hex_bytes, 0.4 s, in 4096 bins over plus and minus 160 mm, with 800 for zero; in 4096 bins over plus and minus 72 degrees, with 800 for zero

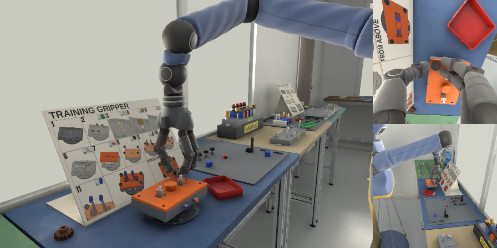R -31 259 695, 2 100 -2, 83 -3 -55, 25, tips 0 -25 177, 15 23 178, -15 23 178. Base. Camera 342, 0 19 98, 100 1 0

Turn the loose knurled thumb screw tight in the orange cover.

7E38038017F782E33BD55800800800800800800800800800800800800
